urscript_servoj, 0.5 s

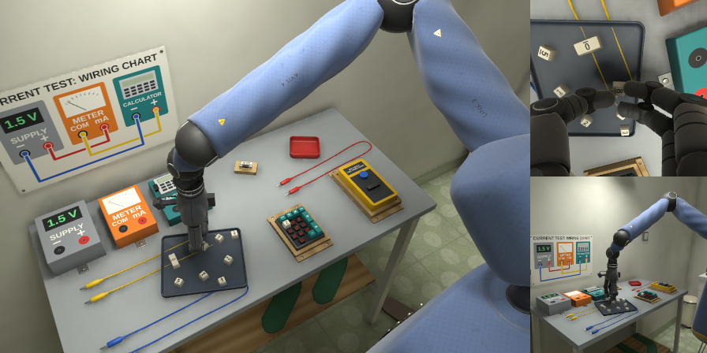R joints 129 -13 -118 100 -46 31 -136, 584 309 39, 1 1 -100, 95 -31 0, 5, tips 0 -16 159, 15 15 161, -15 9 159. Torso joints 462. Camera -63 420 954, 62 -28 -74, -40 -92 1
servoj([2.2551, -0.2281, -2.0598, 1.7401, -0.8035, 0.5368, -2.3769])
rq_move(246)
set_thumb([0.000, -0.016, 0.159])
set_index([0.015, 0.015, 0.161])
set_middle([-0.015, 0.009, 0.159])
set_torso([0.462])

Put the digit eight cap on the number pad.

servoj([2.3454, -0.0479, -2.0973, 1.9833, -0.7564, 0.4960, -2.5601])
rq_move(255)
set_thumb([0.000, -0.013, 0.158])
set_index([0.015, 0.011, 0.159])
